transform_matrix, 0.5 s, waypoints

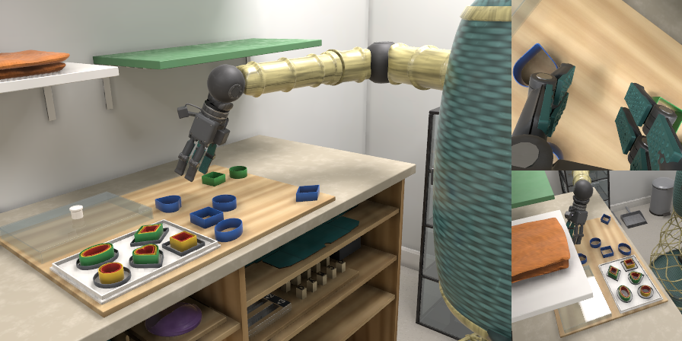R 799 -124 89, 43 9 -90, 13 -99 -4, 58. Camera 47 834 469, 49 -82 -31, -86 -50 -4
matrix: 0.894 0.128 0.429 0.799 0.096 -0.991 0.095 -0.124 0.437 -0.043 -0.898 0.089; gripper: 0.058

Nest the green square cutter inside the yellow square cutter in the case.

matrix: 0.907 -0.123 0.402 0.824 -0.113 -0.992 -0.050 -0.224 0.405 0.000 -0.914 0.078
